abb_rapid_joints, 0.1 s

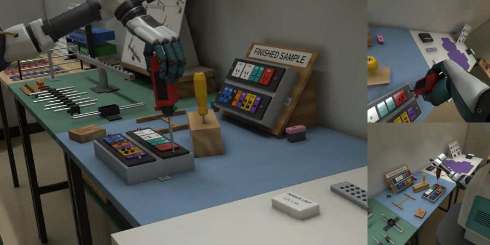R joints 32 35 75 4 -83 45, 520 -567 222, 0 1 -100, 55 -84 -1, 36, tips 9 20 123, 22 69 125, 5 73 125, -13 71 122, -27 68 110. Torso joints 443. Base. Camera 50 -1807 455, 36 90 -25, 91 -40 -10
MoveAbsJ [31.8,34.8,74.5,4.5,-82.6,45.0], vmax, fine, tool0;
g_MoveTo 36.1;
Set_thumb [9.2,20.0,123.5];
Set_index [21.8,69.3,124.9];
Set_middle [4.5,73.0,125.0];
Set_ring [-12.7,70.8,121.6];
Set_little [-27.3,67.8,109.5];
Set_torso [443.0];
Set_base [0.0,0.0,0.0];

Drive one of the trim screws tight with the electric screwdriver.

MoveAbsJ [31.6,34.7,73.9,4.3,-82.5,45.4], vmax, fine, tool0;
g_MoveTo 21.1;
Set_thumb [21.2,53.0,113.5];
Set_index [20.1,54.1,120.0];
Set_middle [3.8,62.0,121.9];
Set_ring [-12.1,65.7,120.7];
Set_little [-27.3,67.6,109.5];
